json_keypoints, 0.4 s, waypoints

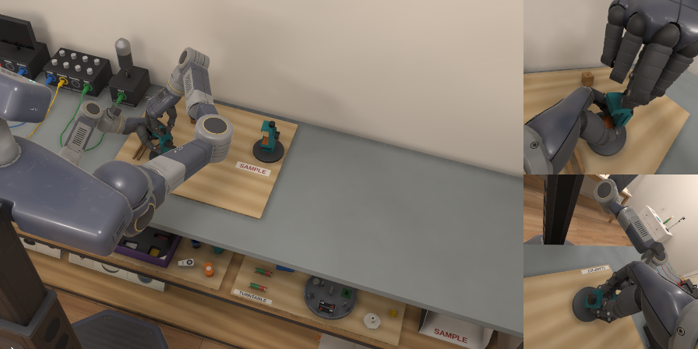R 536 -67 963, -1 0 -100, -67 74 0, 13, tips 15 32 124, 24 57 126, 7 62 126, -10 40 66, -21 39 59. L 539 -58 881, -26 -75 -61, -95 32 0, 28, tips 15 -26 124, 24 -68 125, 6 -70 125, -10 -43 56, -22 -42 50. Base. Camera -529 -680 2255, 60 17 -78, 31 -95 3
{"right": {"points": [536.8, -66.6, 1082.8, 547.1, -79.0, 962.7, 525.0, -54.5, 962.8], "thumb": [15.5, 31.8, 124.5], "index": [24.5, 57.2, 126.3], "middle": [6.8, 62.3, 125.7], "ring": [-9.5, 40.4, 65.7], "little": [-21.2, 39.0, 59.5]}, "left": {"points": [569.4, 31.8, 955.0, 516.2, -50.3, 881.5, 561.3, -65.6, 881.4], "thumb": [15.5, -26.4, 124.1], "index": [24.2, -67.9, 125.2], "middle": [6.4, -70.1, 125.1], "ring": [-10.2, -43.4, 55.5], "little": [-22.2, -41.8, 50.5]}, "base": [0.0, 0.0, 0.000]}

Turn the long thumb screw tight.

{"right": {"points": [537.3, -66.9, 1082.7, 543.2, -74.5, 962.7, 529.9, -59.7, 962.7], "thumb": [16.4, 45.2, 121.5], "index": [23.2, 53.1, 124.3], "middle": [6.1, 54.3, 123.0], "ring": [-9.5, 40.4, 62.7], "little": [-20.2, 39.0, 56.5]}, "left": {"points": [569.5, 32.5, 953.5, 523.5, -51.8, 879.8, 554.4, -62.3, 879.6], "thumb": [15.2, -46.3, 118.1], "index": [22.7, -57.1, 122.3], "middle": [6.2, -60.1, 121.3], "ring": [-10.3, -43.7, 55.4], "little": [-21.4, -40.9, 51.2]}, "base": [0.0, -0.1, 0.000]}
